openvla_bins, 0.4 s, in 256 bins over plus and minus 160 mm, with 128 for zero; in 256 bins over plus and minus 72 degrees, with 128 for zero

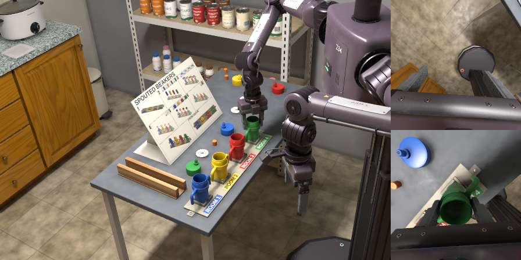R 235 -23 1897, 8 81 58, 97 -20 15, 61. L 271 171 1254, 8 81 58, -12 -57 81, 110. Base. Camera 1183, -8 -81 -58

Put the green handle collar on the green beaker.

128 128 128 128 128 128 170 128 128 128 128 128 128 255 128 128 128
